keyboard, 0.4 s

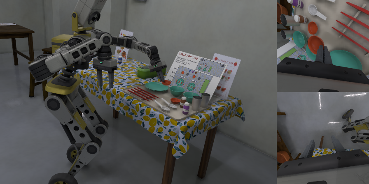R -119 400 1029, 8 100 -5, -80 9 59, 56. L 208 522 1510, 40 88 -25, -75 47 47, 3. Base. Camera 646, 3 38 92, 100 -9 0

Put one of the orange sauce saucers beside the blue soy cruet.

L> a37 r21 w93 q13 x3
